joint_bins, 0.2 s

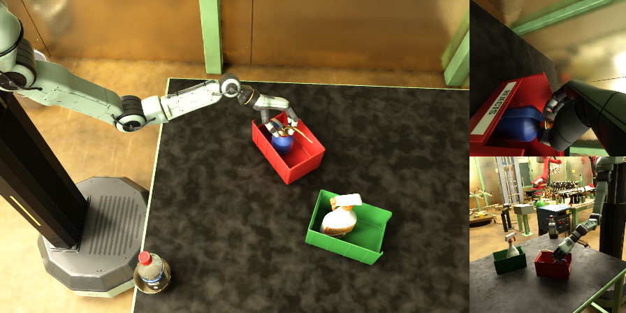R joints -20 30 70 -34 -52 -7, 815 139 114, 36 -53 -77, 90 41 13, 30, tips 20 30 148, 28 82 150, 5 76 149, -16 73 145. Torso joints 680. Camera 712 -777 1552, -4 49 -87, 100 6 -1

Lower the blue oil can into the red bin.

128 128 128 128 128 128 34 128 126 129 128 130 128 128 129 128 128 128 128 128
